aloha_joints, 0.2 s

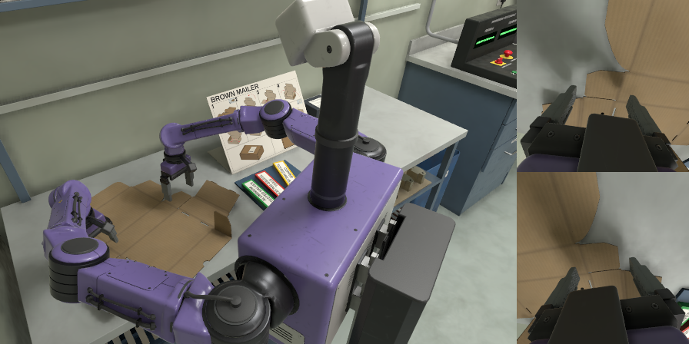R joints 91 21 70 54 -49 -86 55, 644 -166 46, 0 6 -100, 0 -100 -6, 94. L joints 92 19 67 53 -46 -85 54, 644 158 47, 0 -7 -100, 0 -100 7, 94. Torso joints 790. Base. Camera -123 469 856, 45 -65 -61, -83 -56 -1
[1.607, 0.336, 1.164, 0.926, -0.803, -1.475, 0.951, 1.00, 1.580, 0.362, 1.222, 0.937, -0.857, -1.506, 0.961, 1.00, 0.790, 0.000, 0.000, 0.000]

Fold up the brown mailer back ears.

[1.604, 0.324, 1.168, 0.918, -0.810, -1.486, 0.962, 1.00, 1.580, 0.364, 1.226, 0.948, -0.871, -1.498, 0.971, 1.00, 0.788, 0.000, 0.000, 0.000]
